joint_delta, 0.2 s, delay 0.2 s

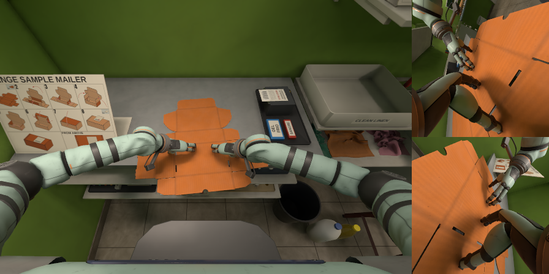R joints 34 38 -63 97 44 -45 1, 430 -78 893, 36 -11 -93, 30 95 1, 81, tips 13 -8 103, 17 88 105, 3 90 105. L joints 39 43 -66 93 64 -36 -24, 442 98 894, 37 3 -93, -13 99 -2, 81, tips 13 9 104, 18 -87 105, 3 -90 105. Torso joints 404. Base. Head 0 54. Camera 65 2 1526, 57 0 -82, 0 -100 0

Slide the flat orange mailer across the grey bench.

R478493516505473479535489t508501499i501490503m500500500 L525492476467545512443487t501497500i501511502 B500500500
